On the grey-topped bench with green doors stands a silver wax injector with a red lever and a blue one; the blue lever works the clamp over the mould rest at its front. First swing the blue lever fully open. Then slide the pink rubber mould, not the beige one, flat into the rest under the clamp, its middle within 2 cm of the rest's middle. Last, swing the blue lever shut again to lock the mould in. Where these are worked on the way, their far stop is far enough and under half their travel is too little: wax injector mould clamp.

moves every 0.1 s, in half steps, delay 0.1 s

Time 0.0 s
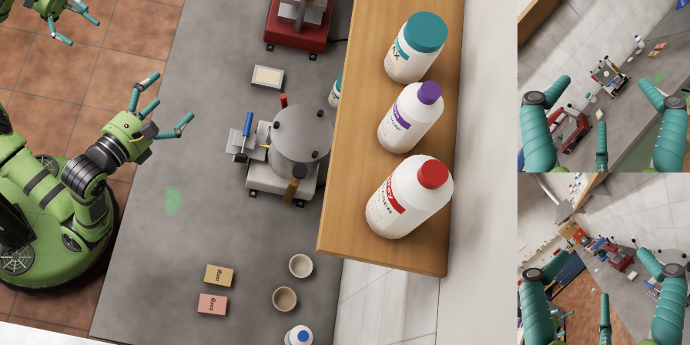C568 R479750384562507578578503438102e432815334 L420808461582507443444526421102e331859494

hold
R516508512491498496500
R540518530479494492500
R560534548466492485500
R569546562459490482500
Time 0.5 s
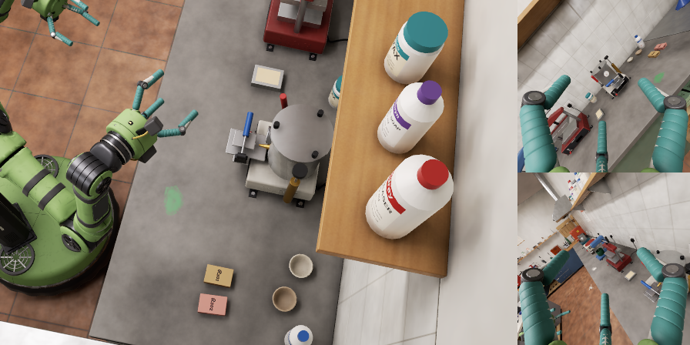C568 R482751386561510579579498439102e432814334 L420808461582507443444526422102e331859494

R566558570454488481500
R561564573453488479497
R554570573453488479500
R549574571453488479497
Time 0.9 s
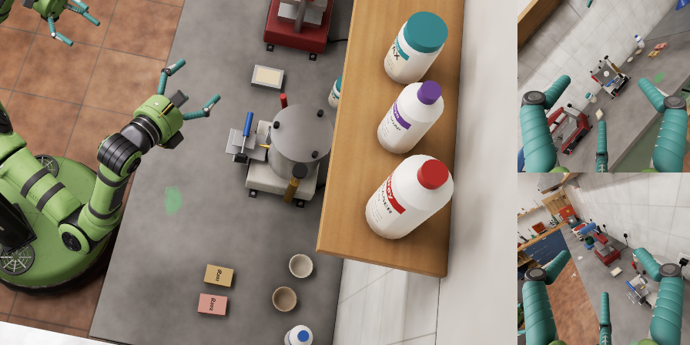C568 R492760397558523578581476447099e433809332 L420808461582507443444526421102e331859494

R545580569453488479500e511472503
R542584568453488479497e516476512
R541586566453488479500e523488524
R537588564450488478496e525498532
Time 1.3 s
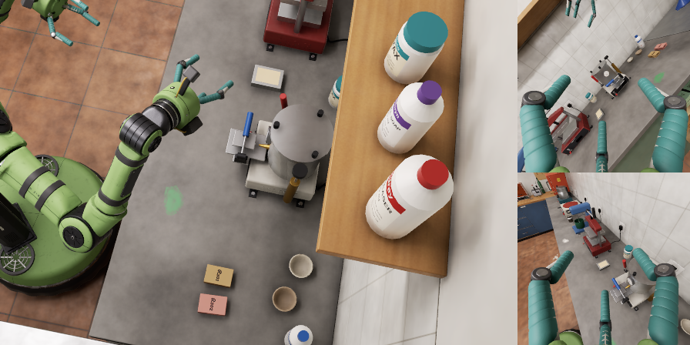C568 R499772407556536575581455461093e434804332 L420808461582507443444526421102e331859494

R535590563450488478500
R533592560451488480497
R532594558453488479500
R531596554453488479496
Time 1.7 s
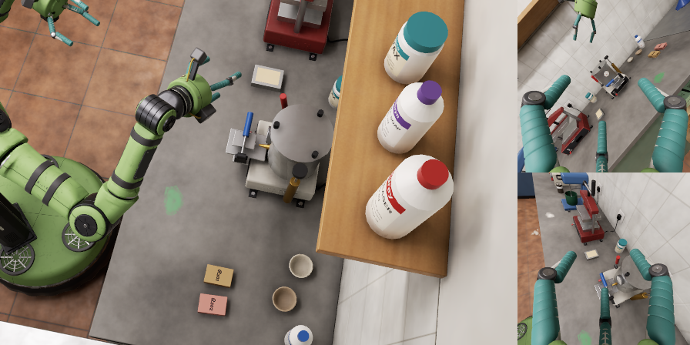C568 R505788418556550566576437483086e439805339 L420808461582507443444526421102e331859494

R529600550453488479500
R529600546451488480497
R529602541451488480500
R529604538451488480496
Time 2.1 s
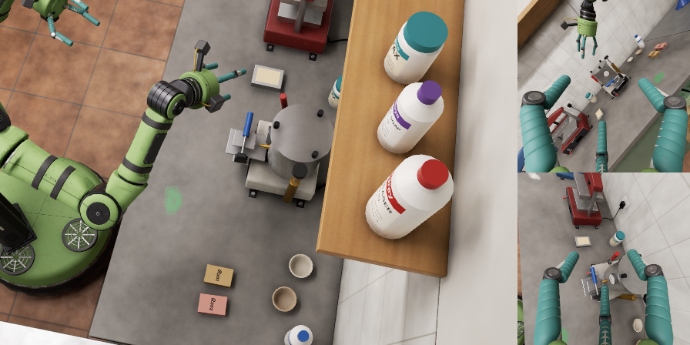C568 R509801425558558557570428503079e442807344 L420808461582507443444526421102e331859494

R527606535453488479500
R528608528453488479497
R528608523453488479500
R527608519453488479497
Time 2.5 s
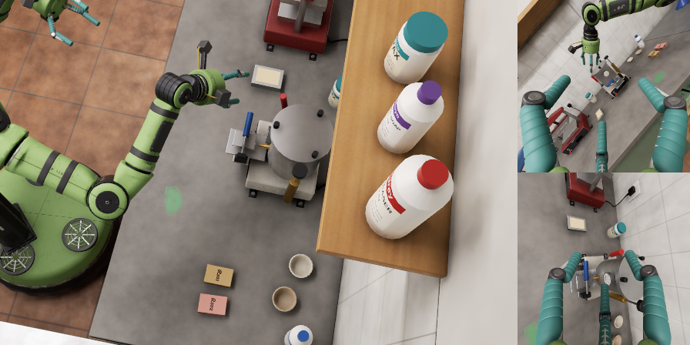C568 R514820430562565543559425529072e444812352 L420808461582507443444526421102e331859494

R528608512451488480500
R527610507451488480500
R528610500451488480500
R527610496453488479500
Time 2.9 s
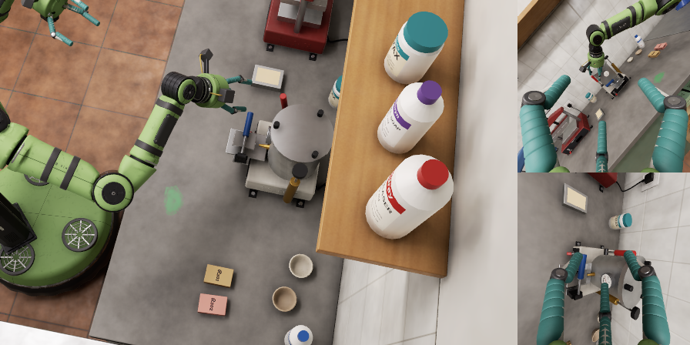C568 R519837432567568530548429552069e445816357 L420808461582507443444526421102e331859494

R528608488454488481500
R530606485459488482500
R531596482469490486500
R530586480481494491500
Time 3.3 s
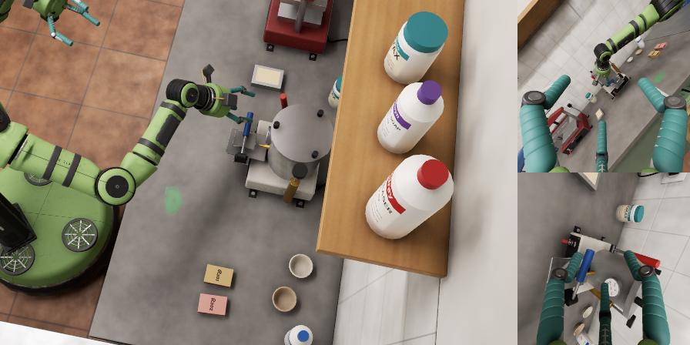C568 R523851431572567520539438568069e444819360 L420808461582507443444526421102e331859494

R528570484491498496500
R526556489
R521538492
hold
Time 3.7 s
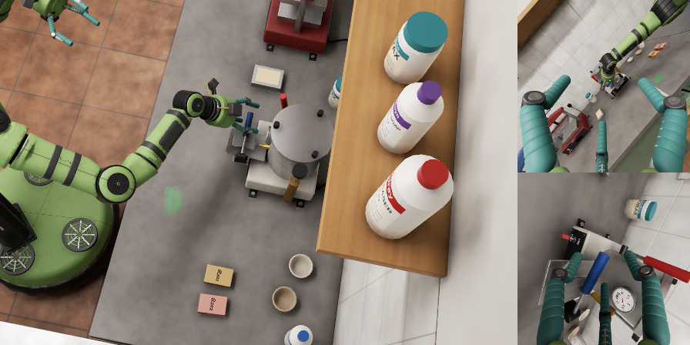C568 R528863428573566517536441572069e443822363 L420808461582507443444526422102e331859494

R506510499
hold
hold
hold
R498486497508508502460
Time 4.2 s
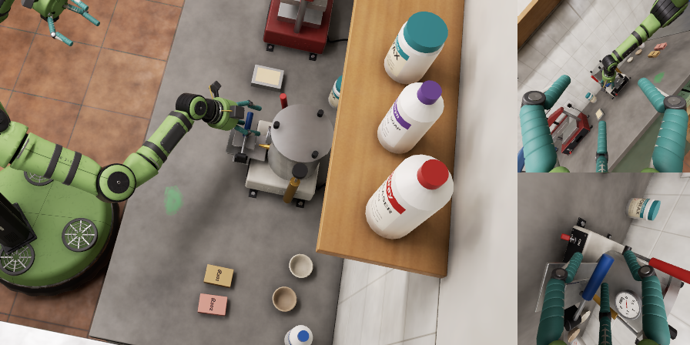C568 R528864428573566517536441572069e443823363 L420808461582507443444526422102e331859494

R497472495517516502460
R496454486527524503460
R495446480534528503500
R501432469539532503500
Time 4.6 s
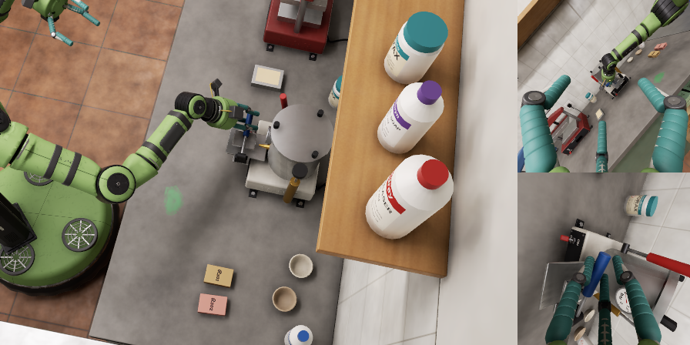C568 R528862428573566517541437566029e443823362 L420808461582507443444526422102e331859494

R498430462540536502500e491498466
R497438455540536502500
R495450452540536502505
R494458450540536502500
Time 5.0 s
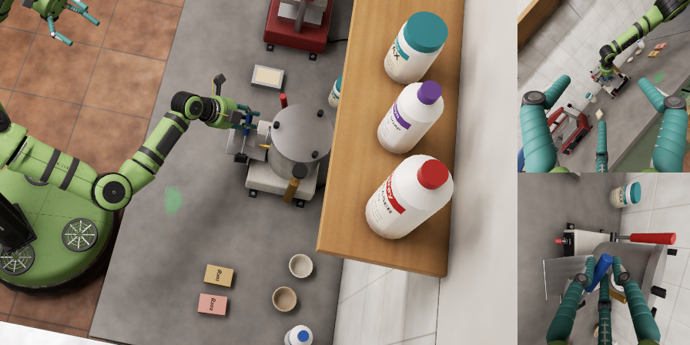C568 R527852423575564519551427545029e442822357 L420808461582507443444526422102e331859494

R493464448541536504500
R492470447541536504500
R491474445542536505500
R492480447542534505500
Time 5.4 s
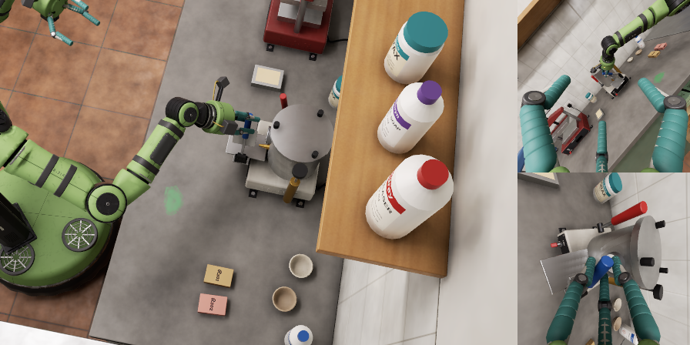C568 R526846416577560519557420519028e439822350 L420808462582507443444526422102e331859494

R490486448542534505500
R491490449544532504500
R491494452544532504500
R491498452544530504500
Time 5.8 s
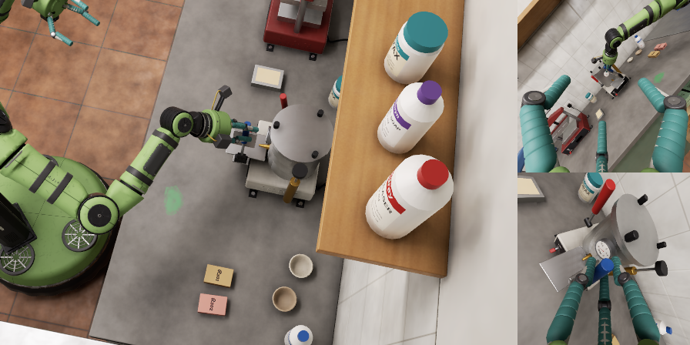C568 R524842408580556519559420487027e435821342 L420808461582507443444526422102e331859494

R490502455545530506500
R490504455545530506500
R489506458545528506500
R491510461542528505500
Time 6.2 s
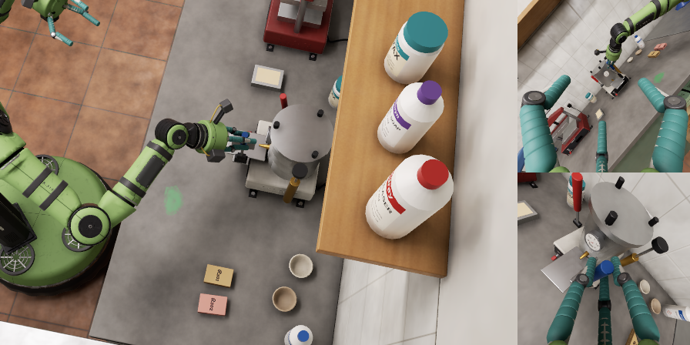C568 R523842401582553519556428460026e430822336 L420808461582507443444526422102e331859494

R492510463541526506500
R494510474529520506500
hold
R499506494508506502504
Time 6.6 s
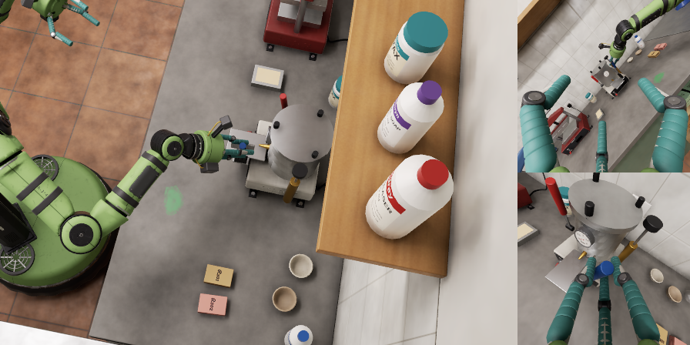C568 R522842396584551520552438442027e427822333 L420808461582507443444526422102e331859494

R500504496504502502506
hold
hold
hold
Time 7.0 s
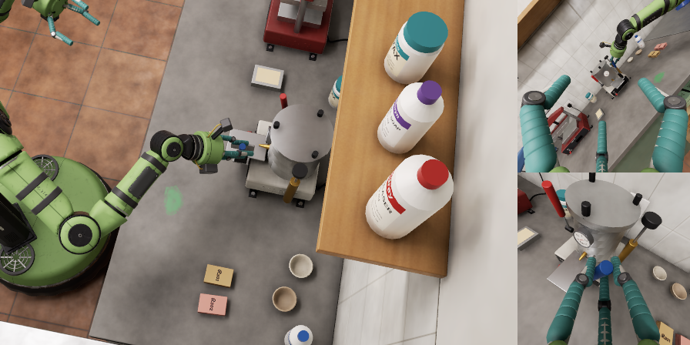C568 R522842396584551519551439439027e427823333 L420808462582507443444526421102e331859494

hold
R496502493501502502534
R489498493
R467482487
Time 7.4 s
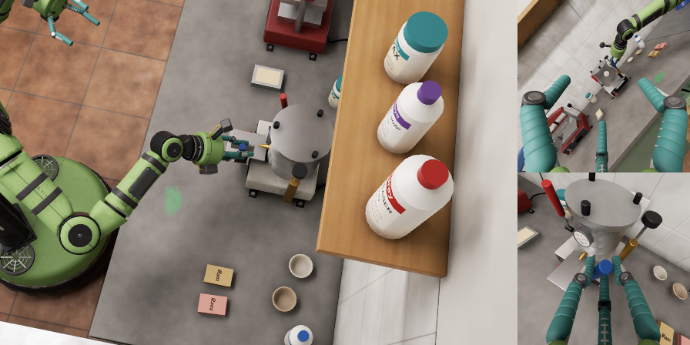C568 R521843395583552519551440439038e427823333 L420808462582507443444526422102e331859494

R445470477e470466453
R429474449493498504500e453464439
R425486419484496509500e435476436
R440514389476494514500e425488439
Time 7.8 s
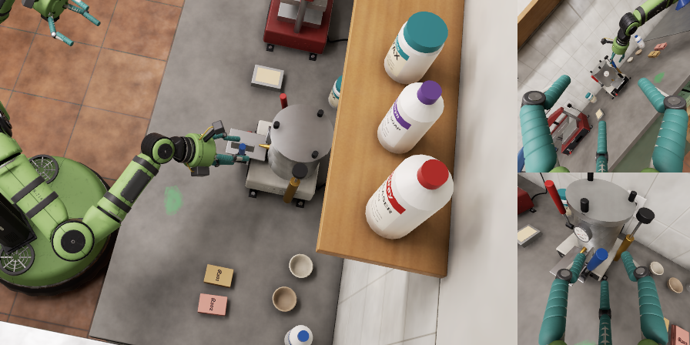C568 R515840392583552519551440439061e423819327 L421808462582507443444526422102e331859494

R461540370471492517504e424498449
R478560360471492517500
R487570355470492515505
R489574354470492513500
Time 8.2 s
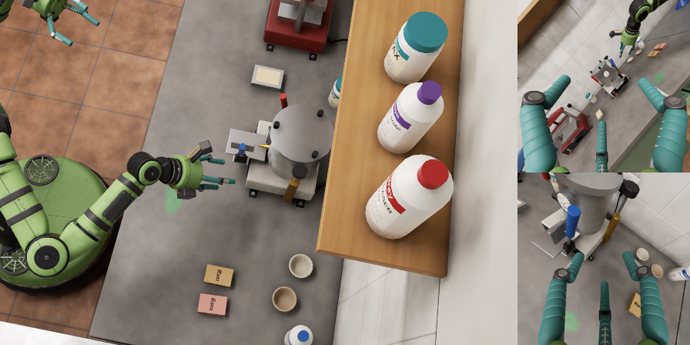C568 R507843374578560515558437449065e412818319 L420808461582507443444526422102e331859494

R487574355470492513504
R483574355471492510500
R482572358472494507504
R481572356471494505500
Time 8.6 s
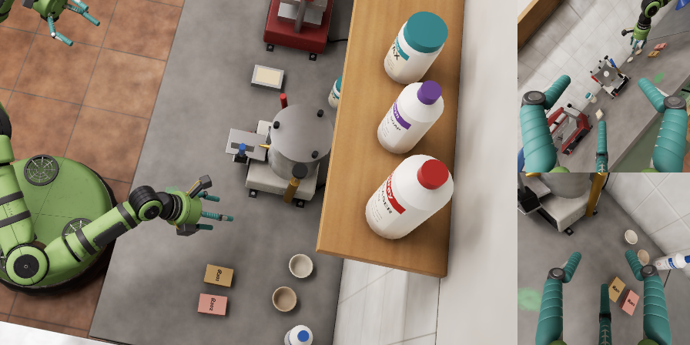C568 R505855352573567509565434462073e402819314 L420808461582507443444526422102e331859494

R479572357473494504500
R477572358471492503500
R477574361472492500500e463510496
R478574367474492499500e471512498
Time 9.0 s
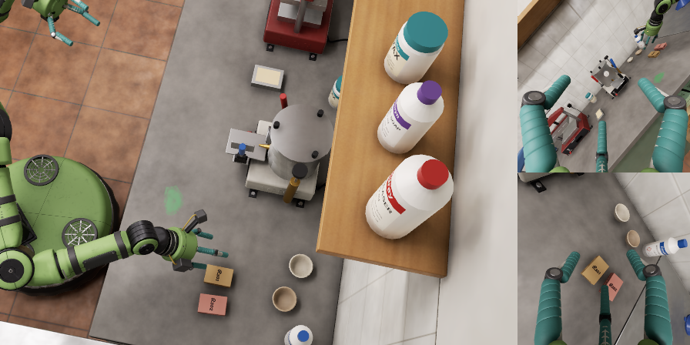C568 R502866330571570501568431474077e394819312 L420808461582507443444526422102e331859494

R482576378474494499503e482512501
R490572399476494498500e499506503
R500566424480496498500
R502546452486498499500
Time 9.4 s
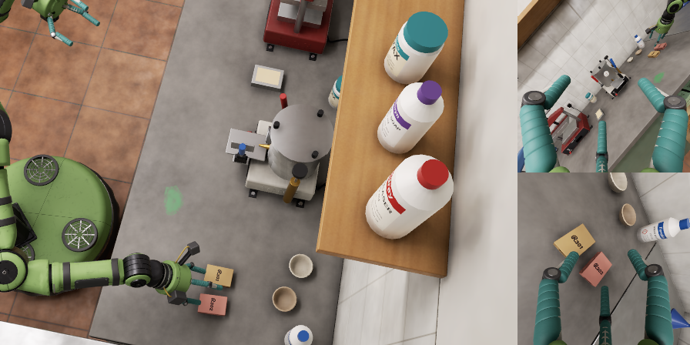C568 R499878311572569495568428487080e391820312 L420808461582507443444526422102e331859494

hold
R501510490
hold
hold
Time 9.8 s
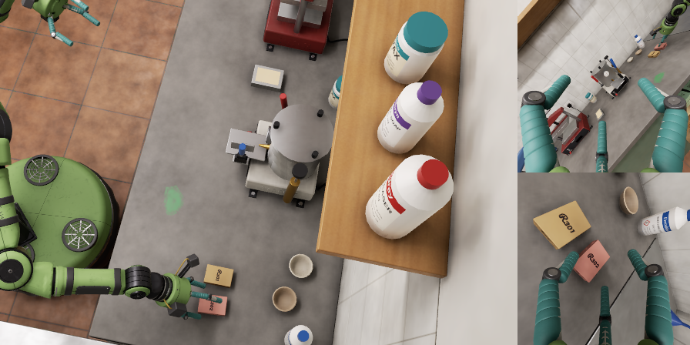C568 R500883305572569491568427492080e393821313 L420808461582507443444526422102e331859494

hold
R509518499
R518534499
R523544496
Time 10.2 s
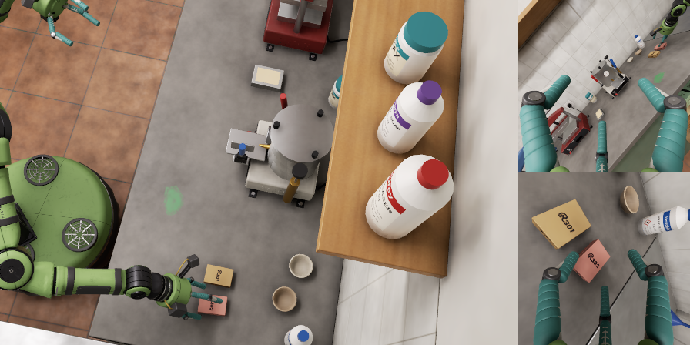C568 R500885305572569491568427492080e393821313 L420808461582507443444526422102e331859494

R523544496
R519540496
R515532498
R511522498
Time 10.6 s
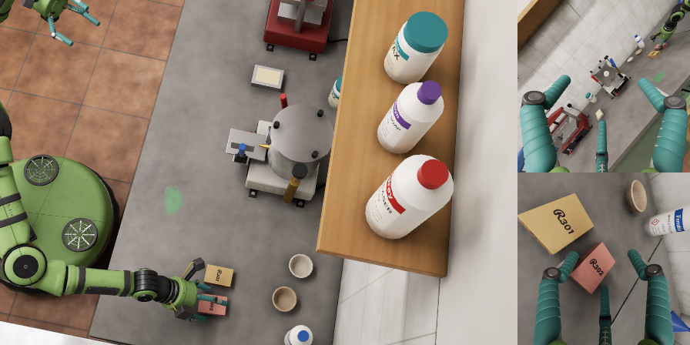C568 R504891304572569491568427492080e399823315 L421808461582507443444526421102e331859494

hold
hold
hold
hold
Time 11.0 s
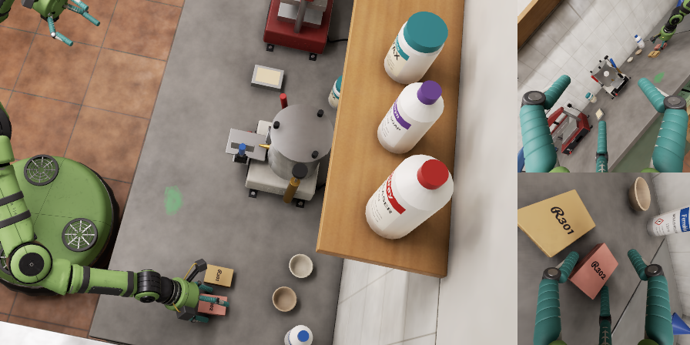C568 R505894304572569491568427492080e401824317 L420808461582507443444526422102e331859494

R500500500502500499465
hold
hold
hold
hold
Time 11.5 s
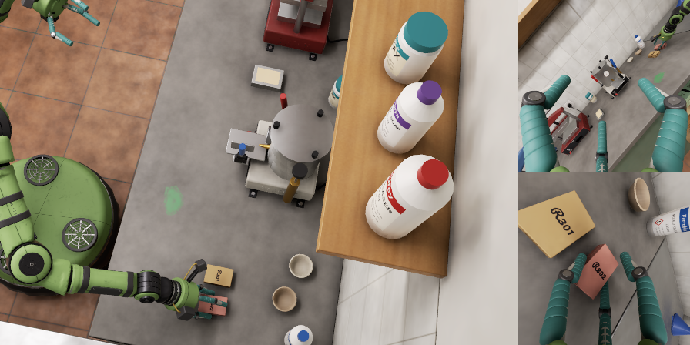C568 R505894304572569492568427491055e401823317 L420808461582507443444526422102e331859494

hold
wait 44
R500496500
R499478503
R499456505
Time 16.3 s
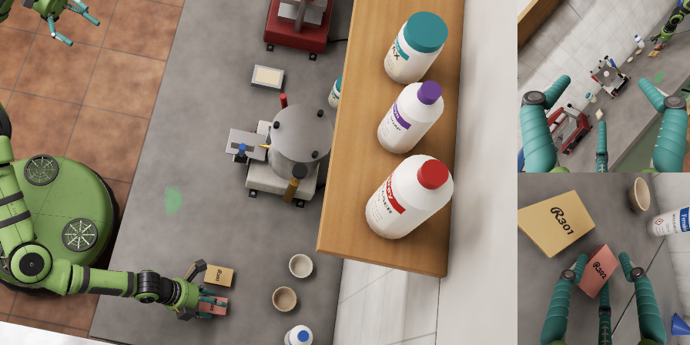C568 R505893304572569491568427491054e401823317 L420808461582507443444526422102e331859494

R498430513
R496412525
R493398551500502500500
R488394574
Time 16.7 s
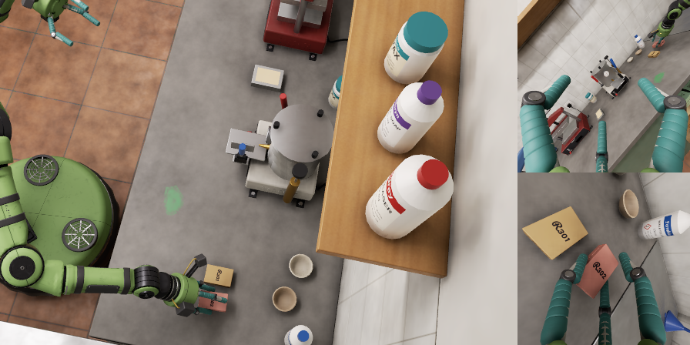C568 R505883306572569492568427491054e398821314 L420808461582507443444526422102e331859494

R486400599
R482412617499504498500
R483430633
R483446642
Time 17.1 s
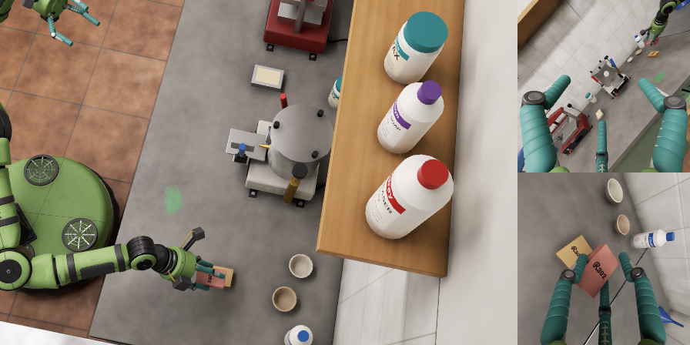C568 R502867324572569490568427490054e393821313 L420808461582507443444526422102e331859494

R484460648500502500500
R485470652500502500500
R486478654
R487484656500502500500
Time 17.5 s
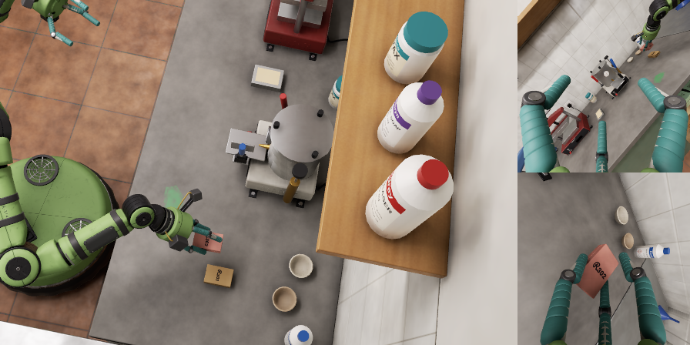C568 R499862347572568489568427490054e399824316 L420808461582507443444526421102e331859494

R489490655
R490494654500502500500
R493496647
R495500642502502499500e592512571
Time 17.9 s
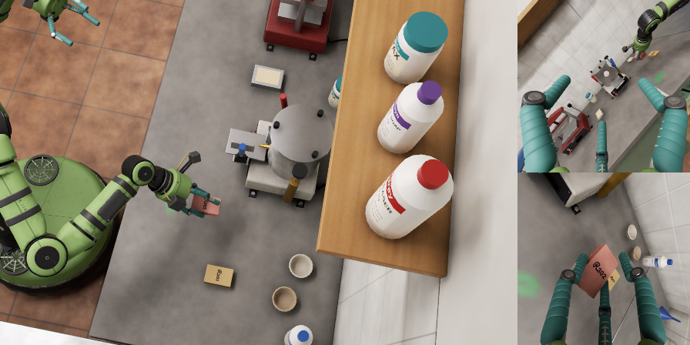C568 R498861370572569487568427489054e413825323 L420808461582507443444526421102e331859494

R497502638e594498575
R501504633e598482577
R505506631500500500500e596478585
R512510636500502500500e592484602
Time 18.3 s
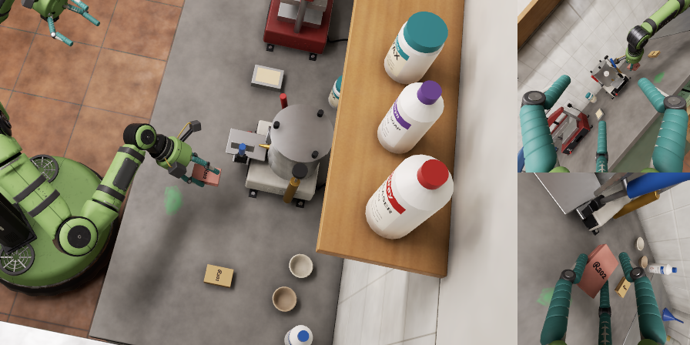C568 R498862392572568487567427488054e428825335 L420808461582507444444526421102e331859494

R521512638e584490616
R534514633e572494623
R545514617500500500500e556496611
R556514583e538498589
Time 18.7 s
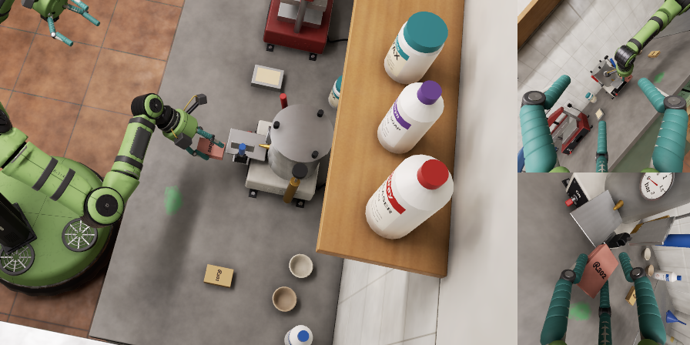C568 R501864410571568486567427487054e437824349 L420808461582507443444526421102e331859494

R554514552e523500563
R539510523
hold
hold
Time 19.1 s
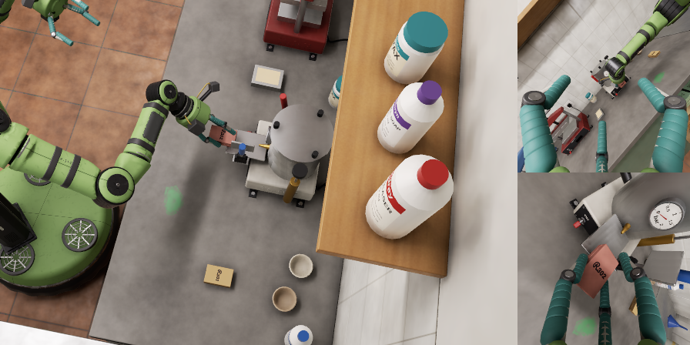C568 R509866418571569486567427487054e442824361 L421808462582507443444526421102e331859494

hold
R500498500
hold
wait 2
R500500500
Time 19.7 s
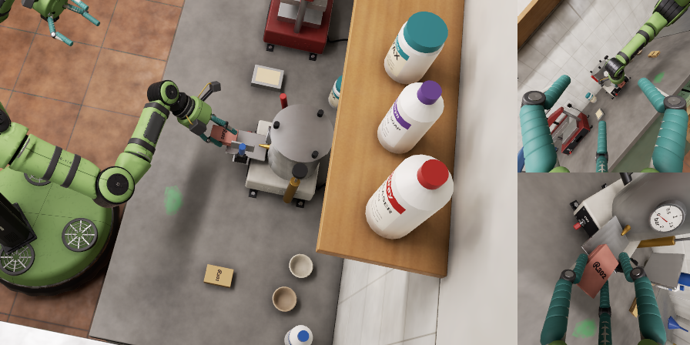C568 R509866418572569486567427487054e442824361 L420808461582507443444526422102e331859494

hold
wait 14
R519506496e506490503
R537512492e510482506
R554514489e513480511
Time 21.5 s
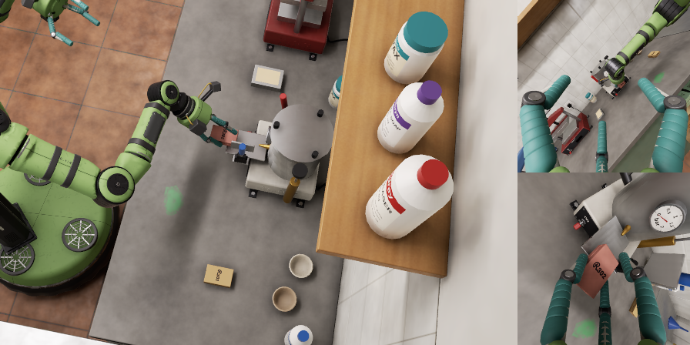C568 R510866418571569486567427487054e443823362 L420808461582507443444526422102e331859494

R558512489
R556508488
R548504491
R542500492
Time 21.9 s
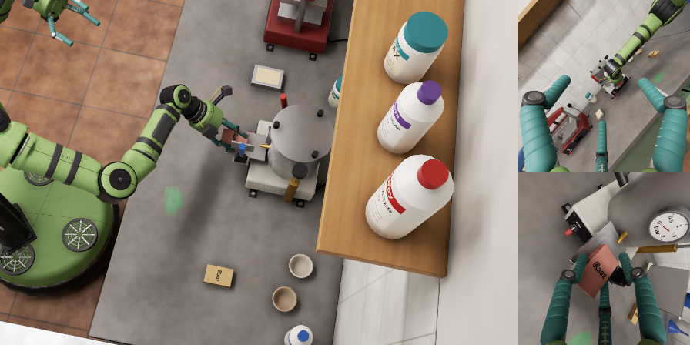C568 R518868417571569486567427487054e444821364 L421808461582507443444526421102e331859494

R534500494
R523500496
hold
hold
